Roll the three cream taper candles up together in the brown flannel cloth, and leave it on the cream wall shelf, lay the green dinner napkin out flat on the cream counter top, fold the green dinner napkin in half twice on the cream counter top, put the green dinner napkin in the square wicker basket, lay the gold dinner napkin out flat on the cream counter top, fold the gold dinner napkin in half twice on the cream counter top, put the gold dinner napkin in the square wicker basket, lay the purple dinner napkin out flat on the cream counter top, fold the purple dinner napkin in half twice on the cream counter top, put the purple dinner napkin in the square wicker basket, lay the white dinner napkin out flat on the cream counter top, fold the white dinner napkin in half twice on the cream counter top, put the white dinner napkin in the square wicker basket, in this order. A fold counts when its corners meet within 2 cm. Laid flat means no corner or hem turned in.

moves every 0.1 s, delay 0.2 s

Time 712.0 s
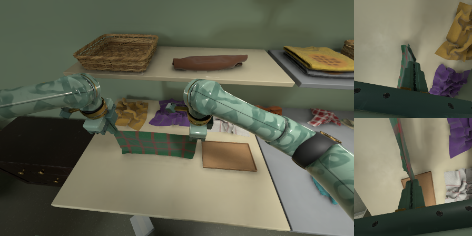C546 R513607326501599517510483598002e576575292 L436608332501599517510483598002e374549286 E506546

R498500463490500501500e506493501 L497500463490500501500
R497501461489500501500e505494501 L496501461490500501500
R497501459489500501500e503495501 L496500460490500501500
R497501459489500501500e502497501 L496501460489500501500
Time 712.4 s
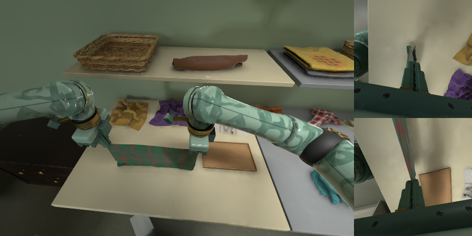C546 R512608311500600504510496599002e579572292 L434608317501600504509496599002e371547282 E506546

R497500462490500500500e501499500 L497501461489500501500
R497500465490500500500 L497501465490500501500
R498501468490500501500 L497501469490501501500
R498501473491500501500 L497501474491500501500
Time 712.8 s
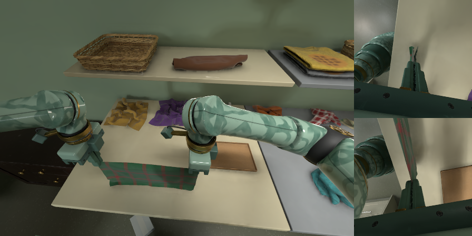C546 R510608294499599490510510599002e580571293 L432609301499599489509511599002e368547278 E506546

R499501479492500501500 L499501479492500501500
R499502482493500500500 L499502482494500501500
R499503485494500500500 L499503485495500501500
R498503487495500501500e499509497 L498503487495500501500
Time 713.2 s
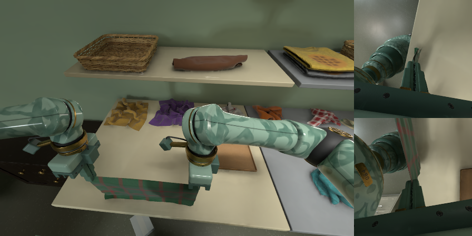C546 R509609284497597478510522597002e580571292 L431609290498597477509523597002e367547275 E506546

R499504490496500501500e499510496 L499504490495500500500
R500505493496500500500 L500505493496500500500
R500507496495500500500 L500507497496500500500
R500508499496500500500 L500509499496500501500
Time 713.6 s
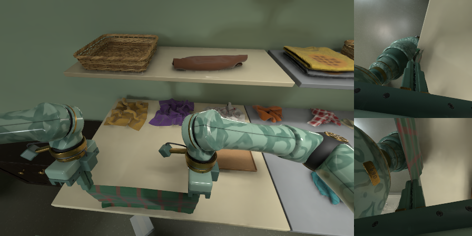C546 R508610279497596471510529595002e580574291 L431611285497596470509530595002e366547275 E506546

R500510501497500500500 L500510501496500501500
R501510503497499501500 L500510503497500500500
R501509510497500501500 L501509509498500500500
R501508516 L502508516
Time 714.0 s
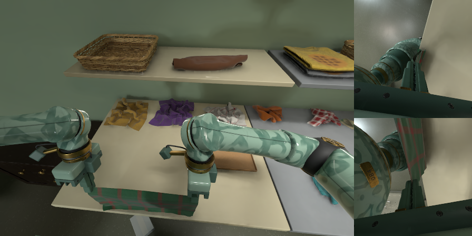C546 R508614279497594465510535593002e580577289 L431615285496594465509535593002e368549277 E506546

R502509522499500500500 L502508523499500500500
R502509524e496505499 L503508525
R502511523e495508497 L502511523500500500500
R502514520500500500500 L502514520500500500500
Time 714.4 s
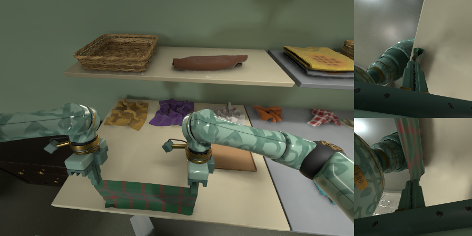C546 R509618286496593463509538592002e580579288 L432619293496593462509538592002e370551281 E506546

R502516519499500500500 L502516519
R501518518 L502517518500500500500
R501519518 L502519517
R501519517500500500500 L502519517500500500500
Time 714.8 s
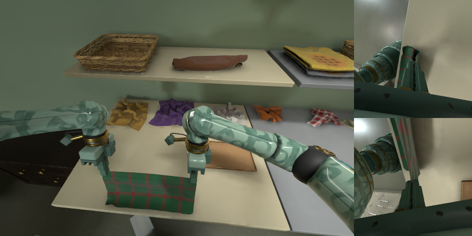C546 R510625296496592461509539592002e577583287 L433625302496592462509539592002e375554287 E506546

R501519517 L502519517499500500500
R501520517500500500500 L502520518499500500500
R502521517499500500500e487512495 L501521517499500500500
R501520517499500500500 L501520517
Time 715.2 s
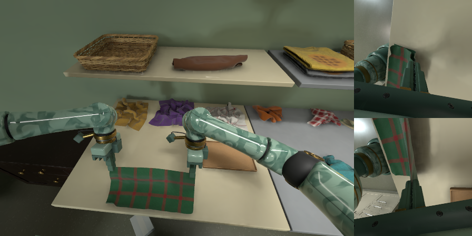C546 R511633303496592460509540591002e573586286 L433634309496591460509540591002e380559291 E506546

R501518517499500500500 L502517517499500500500
R501516517 L502515517
R501514517499500500500 L502513517499500501500
R501511518 L502511517499500501500
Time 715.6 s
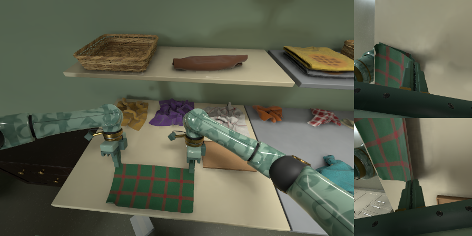C546 R512642311496590458509543590002e567590285 L434642317496591458509542590002e386564295 E506546

R501509518499501500500 L502510517499500500500
R501508517 L502509517499500500500
R501506514500500500500 L501506513499500500500
R501504510500500500500 L501503509
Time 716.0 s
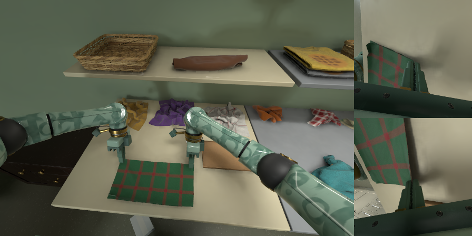C546 R512647318496589455510545589002e560590286 L435648324496590456509545589002e394567299 E506546

R501501505500500500500 L500501504500500500500
L500500501
hold
R500500499
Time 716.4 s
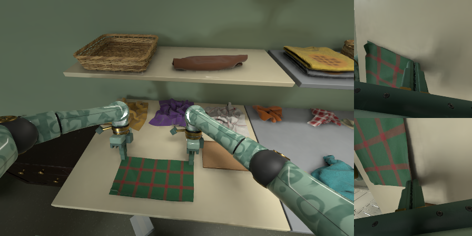C546 R513648322496589455509546588002e555588288 L435649328496589455509546589002e398569301 E506546

R500500499500500500513 L500499500500500500513
R500498499 L500498500
R500497500500500500519 L500497500500500500517
R500497500 L500497500
R499498502 L500499502
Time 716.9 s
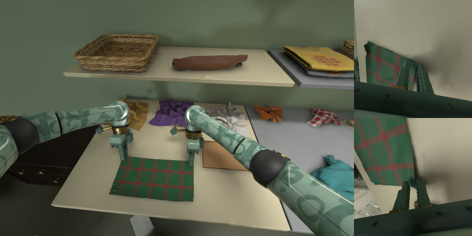C546 R513648322496589455509545589015e555588288 L435649328496589455509545589015e398569301 E506546

R500496501501500500500 L500497500501500500500
R500495498502500500500 L500495498503500500500
R500493497505500500500 L500492498505500500500
R500491498508500500503 L500490498507500499503
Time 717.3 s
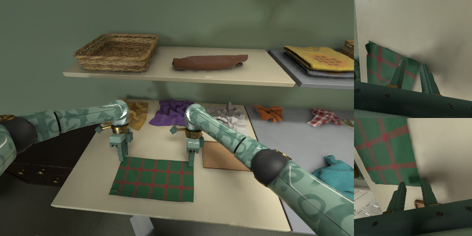C546 R513647322496589455509545589030e556587287 L435648328496589455509545589030e397568301 E506546

R500487496509500499500 L500486496509500499500e481487491
R500483494510500499500 L500483493510500499500
R500481493510500499500 L499482492511500499500
R500483493510500500500e515502496 L499483494510500499500
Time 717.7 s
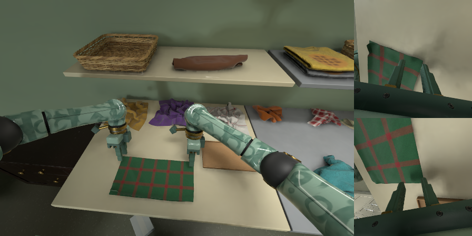C546 R512643321497594465510535593033e562589286 L435643327496593465509536593033e391565298 E506546

R499487495509500500500 L500487496508500499500
R499491496507500500500 L500491497507500499500
L500495498
R500498499 L500498499501500500500
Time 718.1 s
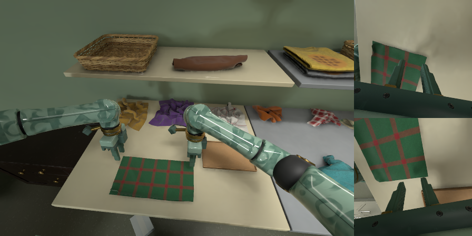C546 R512636319497598480510520597033e569589285 L435637325498598479510521597033e383560294 E506546

hold
hold
R500501496502500499494 L499501496502500500493
R499503492504500499488 L499503491504500500488
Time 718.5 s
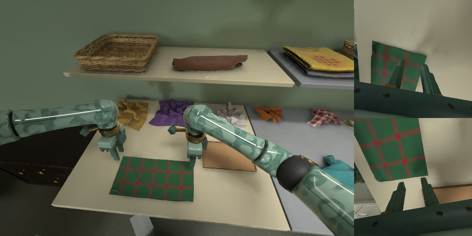C546 R512635318498598482510518598033e571589285 L435636324498598483510517598033e382560292 E506546

R498506486506500500500 L500506485506500499500
R498508482507500500495 L500508480506500499494
R497510478507500500500 L500509477507500499500
R497510477506500499494 L499511475507500499495
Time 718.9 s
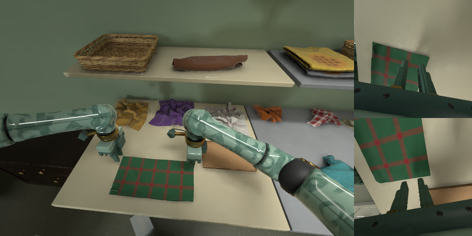C546 R512637315499599488510512599021e572591282 L435637321499599488510512599021e379560289 E506546

R497510479505500499500 L499511477506500499500
R498510481505500500500e503513486 L499510480504500500500
R499511484 L499510484502500500500
R499511487501500500497 L500511487501500500496
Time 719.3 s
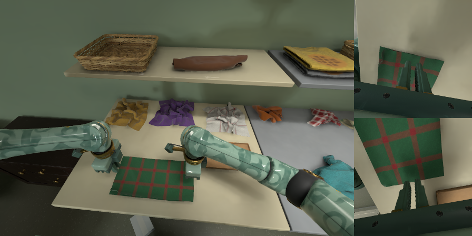C546 R510641306500600497510503599010e575596277 L434642311500600498510502599010e374562283 E506546

R499511489 L499511489
R499510490499500500495 L499510490500500500495
R499508490 L499508490
R499506490500500500500 L499506490
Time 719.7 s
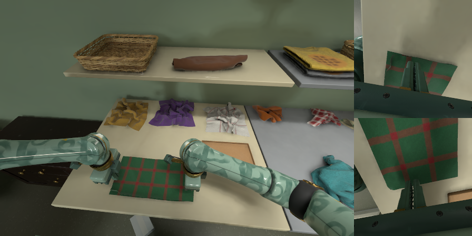C546 R510646300500600500510500599004e576601272 L434646305500600500510500600002e372564280 E506546

R499504489 L499504489
R499501488 L499502488
R500500488 L499500488
R500500488 L499500488
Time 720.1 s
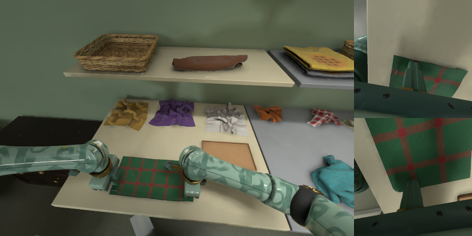C546 R509649295500600500510500599000e576602270 L433649301500600500510500600000e372565278 E506546

R499500488 L499500488
R499500489 L499500489
R500501492 L499500492
R500501495 L500501495
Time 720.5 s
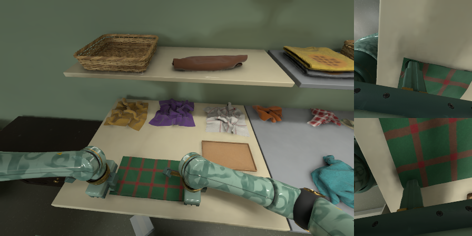C546 R509649290500600500510500599000e577603268 L433649296500600500510500599000e370565276 E506546

R499501497 L500501497
R499502498 L500502498
R500502499 L500502499
R500502499 L500502499
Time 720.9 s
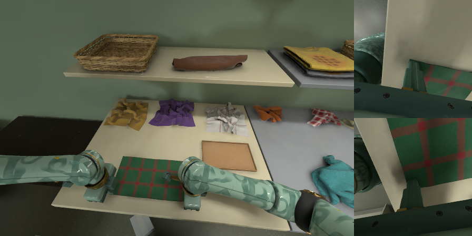C546 R508649288500600500510500599000e577604268 L433650293500600500510500600000e370565275 E506546

hold
R500499500
R501495502e499500501 L501496501
R501490504 L501490504
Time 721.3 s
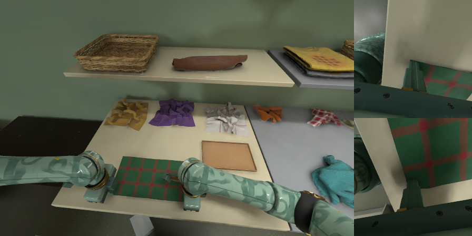C546 R508650288500600500510500599000e577604267 L432650293500600500510500600000e370565275 E506546

R500483506 L501484507
R501479508 L500480509
R501482508 L500481507
R501487506 L501486505
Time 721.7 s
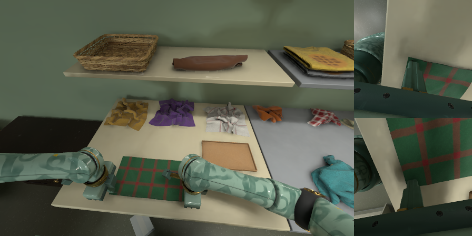C546 R509646289500600500510500599000e577602269 L433646295500600500510500600000e369564275 E506546

R500492502 L501493503
L500497501
hold
R500500500
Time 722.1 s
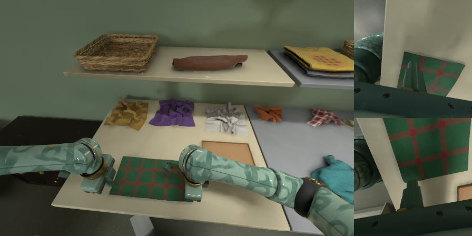C546 R509640292500600500510500599000e577599274 L433641297500600500510500600000e369561275 E506546

hold
hold
R500499501500496500510 L501500499500496500510
R499499503500492500509 L503499499501492499509
R497498507500489500500 L506497499501489499500
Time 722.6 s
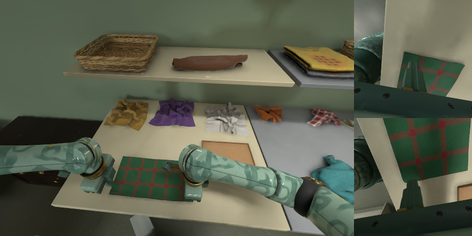C546 R509640292500600500509500600000e577598274 L433640297500600500509500600000e369561275 E506546

R496497509500488500505e493501502 L508496498501488500505
R495496512500486500500 L511496498501486500500
R494496514501485500505 L513496497501485499504
R493496515501484500500 L514495496501484499500e507501510
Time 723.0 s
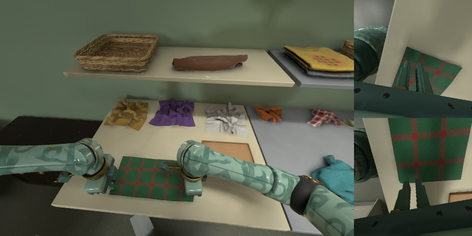C546 R508639295500600499493501600013e576598275 L436639296500600502492499600013e370562276 E506546

R492495516500484500504 L515495496501484499504
R492495517500484500500 L516495497501484499500
R491496517501483500504 L516495497501483499505
R491496517501483500500 L516495496502483499500
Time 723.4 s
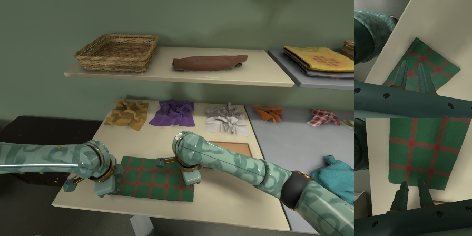C546 R505637302500600499469501595021e571597278 L442638295501600504469497595021e373563281 E506546

R490496515500483500505e485500504 L516496496502483499504
R490497514500484500500 L515498497501484499500
R490498512501485500500 L514498498501484499500
R488499512501484501500 L514499498501484499500
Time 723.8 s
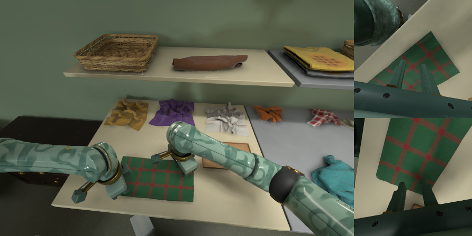C546 R501636309500600499446501584030e565596280 L449636294501600506446495584030e377566285 E506546

R487500511500484501503 L514500497501484498503
R485501510500484500500 L514502498501484498500
R483501511501484500500 L514502498502484498500
R481502511501483500500 L515502498502484497500
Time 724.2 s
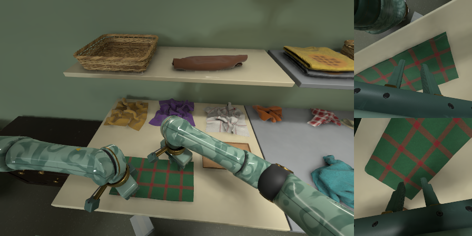C546 R495636315500600499427501569033e559595282 L455636293501600508427495568033e383569290 E506546

R480502511501483500504 L516503498501483497504
R480502510501483501500 L515503498501483498500
R480503510501484501500 L515503498502484498500
R481503509501484500500 L514503498502484498500
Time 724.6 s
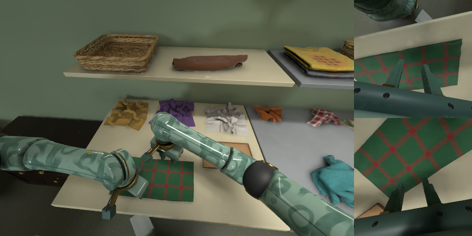C546 R487637320500600499412501548037e549593283 L461637292502599511412497547037e388573293 E506546

R482502508501485500503 L512503499501485498503
R484502507500486501500 L511503499501486498500
R487502506500487501500 L509502499501487498500
R491501504501489500500 L506501499501489498500
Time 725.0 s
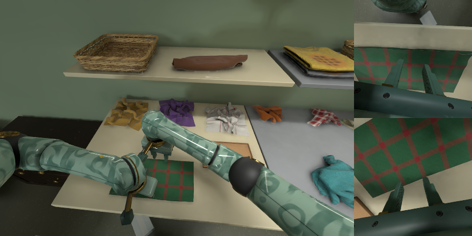C546 R479638324500600500403501526040e540590284 L467639292502599514403498526040e395577296 E506546

R494500502501491500500 L504500499501491499500
R497500501 L502500499501495499500
L501500500501499500503
L500500500500500500500
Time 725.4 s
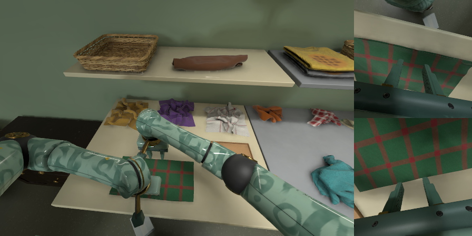C546 R476639325500600500401500510040e535587285 L470639291501599515401500510040e398579297 E506546

hold
hold
hold
R500503499 L501503500
R499507499 L501507500
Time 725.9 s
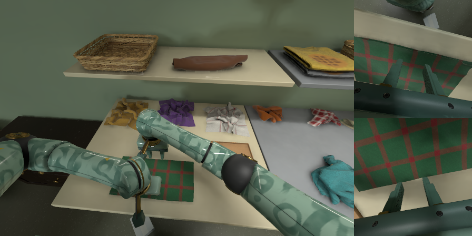C546 R476639326500600500401500511040e535587285 L469639291502599515400500510043e398579296 E506546

R499512499 L501511499
R499515499 L502514499
R499515499 L502515500
R499513499 L501513500
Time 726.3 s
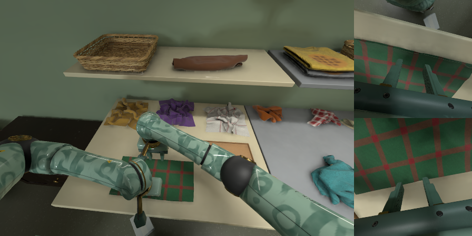C546 R475643325500600500401500511040e534588284 L470643291501599515400500510043e399581296 E506546

R499511499 L501511499
R500509500 L500509499
R500507500 L500507500
R500505500 L500505500
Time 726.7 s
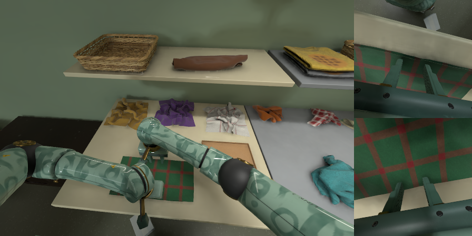C546 R475649325500600500401500511040e533589283 L470649291501599515400500510043e399584294 E506546

L500502500500500500497
hold
hold
hold
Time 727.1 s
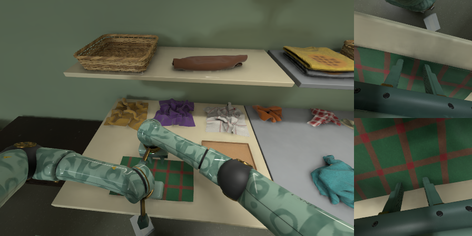C546 R475650325500600500401500511040e532589282 L470650292501599515400500510040e399585293 E506546

hold
hold
R500502500
hold
hold
R500502500500500500494 L500502500500500500494
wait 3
